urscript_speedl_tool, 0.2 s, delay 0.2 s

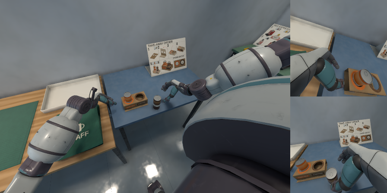R 132 555 488, -58 81 2, 5 1 100, 84, tips 21 6 153, 30 110 155, 6 110 154. L -236 621 478, 69 68 24, 57 -31 -76, 25, tips 21 -26 153, 22 -90 155, 9 -54 93. Base. Head -38 50. Camera 719, 0 77 64, 100 0 0

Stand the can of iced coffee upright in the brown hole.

speedl(in_tool([0.000, 0.000, 0.010, 0.00, 0.00, 0.00]), a=5) # right
rq_move(74) # right
set_thumb([0.000, 0.000, 0.000]) # right
set_index([0.000, 0.000, 0.000]) # right
set_middle([0.000, 0.000, 0.000]) # right
speedl(in_tool([0.000, 0.000, 0.000, 0.00, 0.00, 0.00]), a=5) # left
rq_move(201) # left
set_thumb([0.000, 0.000, 0.000]) # left
set_index([0.000, 0.000, 0.000]) # left
set_middle([0.000, 0.000, 0.000]) # left
set_base([0.000, 0.000, 0.00])
set_head([0.00, 0.00])
